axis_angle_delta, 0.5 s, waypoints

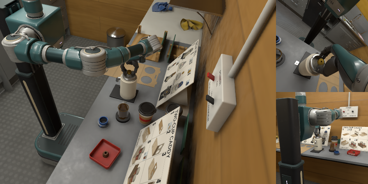R 487 78 189, -1 0 -100, -100 7 1, 36, tips 14 20 124, 24 72 125, 6 72 125, -10 40 62, -22 40 55. Base. Camera 689 -745 912, -12 68 -72, 96 25 8

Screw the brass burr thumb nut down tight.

position: 0.0 0.0 0.0; rotation: -0.01 0.00 1.00 64.6; gripper: 3.6; thumb: 0.0 0.0 0.0; index: 0.0 0.0 0.0; middle: 0.0 0.0 0.0; ring: 0.0 0.0 0.4; little: 0.1 -0.1 0.3
base: 0.0 0.0 0.0
